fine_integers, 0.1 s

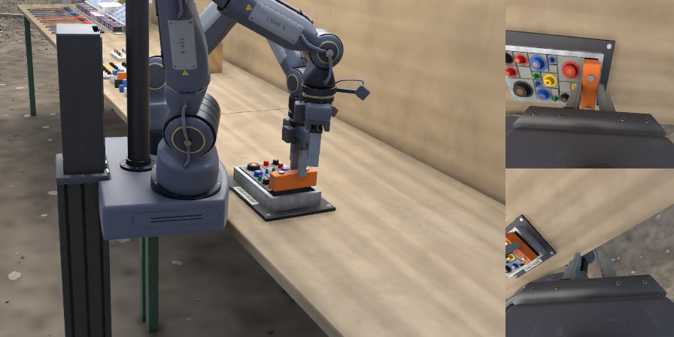R 290 -323 1082, 0 0 -100, -30 -95 0, 33. L 358 -65 954, 0 0 -100, 17 -99 0, 29. Base. Camera -195 -1515 1534, 27 90 -35, 96 -27 5
29001,-32280,108227,-31032,4746,-19,3320,35846,-6521,95383,-31296,-2634,-19,2859,0,0,0

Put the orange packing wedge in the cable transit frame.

28995,-32298,108224,-31038,4747,-23,3320,35851,-6494,94871,-31300,-2632,-18,1874,5,2,0
